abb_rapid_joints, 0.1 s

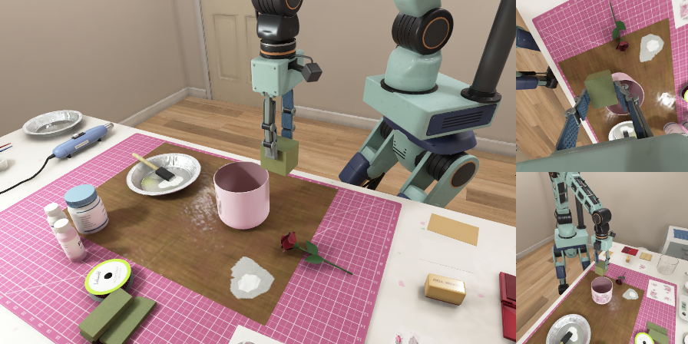R joints 1 26 26 104 -14 54 82, 471 164 205, -1 0 -100, 77 64 -1, 54. Torso joints 344. Camera 679 741 553, -22 -79 -57, -96 29 -4
MoveAbsJ [0.6,26.1,26.2,104.0,-13.6,53.8,81.5], vmax, fine, tool0;
g_MoveTo 54.3;
Set_torso [344.3];

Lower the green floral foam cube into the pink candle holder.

MoveAbsJ [0.9,31.7,24.3,95.2,-14.9,56.9,78.5], vmax, fine, tool0;
g_MoveTo 53.7;
